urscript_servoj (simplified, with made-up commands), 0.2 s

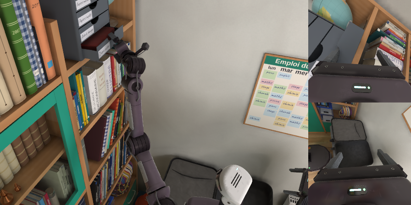R joints 75 86 -53 107 -69 32 -145, 493 -303 1272, 38 63 -67, 91 -16 37, 110. L joints 126 42 -28 54 -15 -80 -49, 472 611 1849, 69 72 -1, 29 -29 -91, 110. Torso joints 857. Camera -506 96 2351, 76 26 -60, 34 -94 3
right: servoj([1.3172, 1.5078, -0.9259, 1.8641, -1.2076, 0.5645, -2.5333])
right: rq_move(0)
left: servoj([2.1958, 0.7341, -0.4870, 0.9426, -0.2673, -1.3952, -0.8481])
left: rq_move(0)
set_torso([0.857])

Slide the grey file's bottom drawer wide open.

right: servoj([1.3183, 1.5065, -0.9252, 1.8626, -1.2097, 0.5648, -2.5336])
left: servoj([2.1389, 0.7255, -0.4668, 1.0427, -0.2726, -1.4448, -0.8173])
